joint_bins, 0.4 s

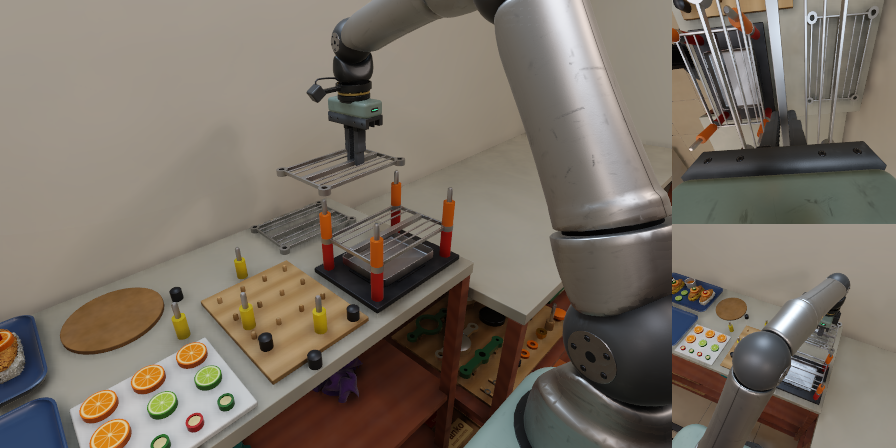R joints 20 28 7 80 -4 72 -102, 587 -146 199, 1 0 -100, 100 0 1, 11. Torso joints 485. Base. Camera 0 391 471, 69 -55 -47, -65 -76 -5

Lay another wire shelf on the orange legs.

143 83 126 195 134 106 112 1 128 128 128 128
